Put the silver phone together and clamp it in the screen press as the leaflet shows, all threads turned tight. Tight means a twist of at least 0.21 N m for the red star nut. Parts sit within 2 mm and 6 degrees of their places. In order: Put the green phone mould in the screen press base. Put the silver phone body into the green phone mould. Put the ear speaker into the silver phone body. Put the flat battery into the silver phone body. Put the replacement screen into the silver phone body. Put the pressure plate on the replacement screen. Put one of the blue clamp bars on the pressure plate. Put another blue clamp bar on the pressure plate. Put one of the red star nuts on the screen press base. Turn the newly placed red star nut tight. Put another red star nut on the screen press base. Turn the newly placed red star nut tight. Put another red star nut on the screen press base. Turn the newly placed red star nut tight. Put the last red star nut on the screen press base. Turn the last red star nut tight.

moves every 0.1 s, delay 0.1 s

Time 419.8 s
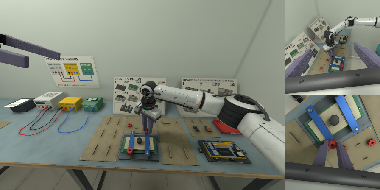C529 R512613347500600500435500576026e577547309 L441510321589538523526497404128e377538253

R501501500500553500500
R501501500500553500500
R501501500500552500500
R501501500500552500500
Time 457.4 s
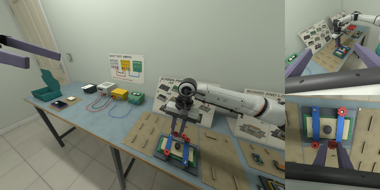C529 R549606335500600501410500543026e612546294 L441511321589538523526497404128e376538252

R502499472499455500500
R502499473500455500500
R501500473500455500500
R501501473499456500500
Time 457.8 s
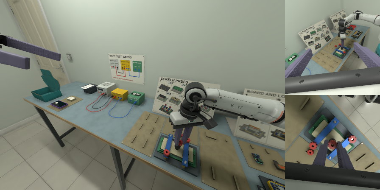C529 R550605323500600501403500475026e617546290 L441511321589538523526497404128e376538252

R501504475499460499500
R501506479499466499500e506498495
R501506486499477500500e506498495
R501505493500488500500e503501497
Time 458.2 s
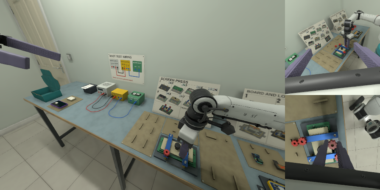C529 R550607312500600500435501424026e620546287 L441511321589538523526497404128e376538252

R500504497500495500500e501502499
hold
hold
hold
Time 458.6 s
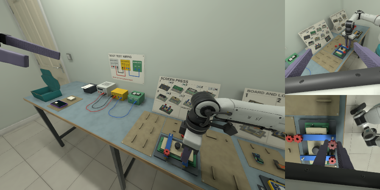C529 R550608310500600500445500417026e621546286 L441510321589538523526497404128e377538253

R504502499
R507503497
R506504496
R504504497
R502504499
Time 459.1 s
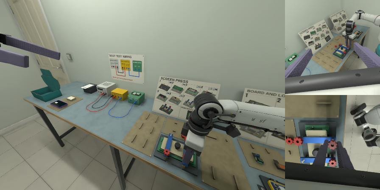C529 R552609309500600500444500417026e623546284 L441510321589538523526497404128e377538253

R500504500
R500505500
R500506500
R500505500
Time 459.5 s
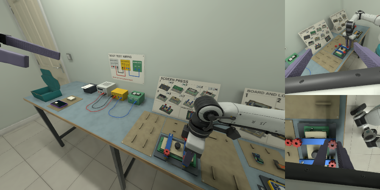C529 R553611308500600500444500417026e623547283 L441510321589538523526497404128e377538253

R500504500
hold
hold
hold
